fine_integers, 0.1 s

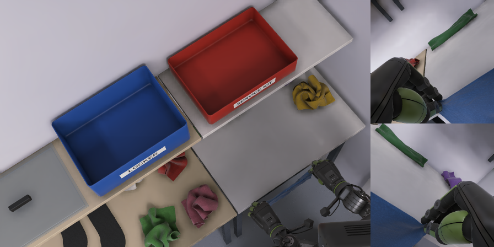R 347 -223 40, 45 -1 -89, 89 -1 45, 0, tips 14 42 125, 23 51 126, 2 50 126, -13 47 122, -28 49 109. L 348 19 41, 44 0 -90, -90 0 -44, 0, tips 14 -39 125, 21 -51 126, 4 -49 125, -13 -47 122, -27 -49 109. Base. Camera 50 321 1932, 36 -13 -92, -55 -83 -10
34688,-22270,3973,19701,19473,4522,0,1350,4208,12472,2322,5088,12587,235,5027,12590,-1264,4691,12184,-2788,4885,10877,34797,1889,4066,-19652,19665,-4516,0,1418,-3853,12472,2085,-5051,12569,364,-4867,12468,-1269,-4717,12182,-2718,-4854,10908,0,0,0

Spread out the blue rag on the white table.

34690,-22276,3983,19703,19472,4528,31,1855,7221,11062,1904,3390,11816,436,4125,12130,-1263,4739,12181,-2774,4873,10872,34790,1876,4083,-19651,19669,-4516,0,1901,-6880,11027,1951,-3249,11753,459,-4182,12075,-1267,-4764,12180,-2710,-4850,10908,8,-1,0
